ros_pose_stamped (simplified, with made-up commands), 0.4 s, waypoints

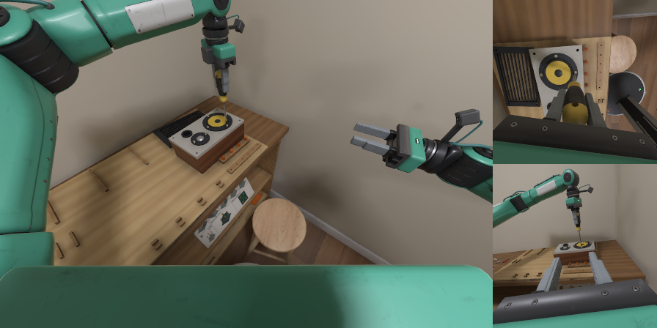R 448 -284 268, 50 87 0, 87 -50 0, 48. L 676 77 282, 0 0 -100, -79 -61 0, 33. Base. Head 0 50. Camera 130 -2 538, 63 0 -77, 0 -100 0
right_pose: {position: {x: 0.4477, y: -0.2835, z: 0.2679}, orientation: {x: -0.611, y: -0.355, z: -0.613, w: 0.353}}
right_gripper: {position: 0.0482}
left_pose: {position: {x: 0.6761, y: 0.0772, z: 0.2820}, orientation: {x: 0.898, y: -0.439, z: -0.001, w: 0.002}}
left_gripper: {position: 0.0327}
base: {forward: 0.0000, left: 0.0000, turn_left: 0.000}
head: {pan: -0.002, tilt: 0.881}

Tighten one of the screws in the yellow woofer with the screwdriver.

right_pose: {position: {x: 0.4482, y: -0.2833, z: 0.2679}, orientation: {x: -0.611, y: -0.355, z: -0.613, w: 0.353}}
left_pose: {position: {x: 0.6780, y: 0.0745, z: 0.2781}, orientation: {x: 0.636, y: -0.772, z: 0.001, w: 0.000}}
left_gripper: {position: 0.0000}
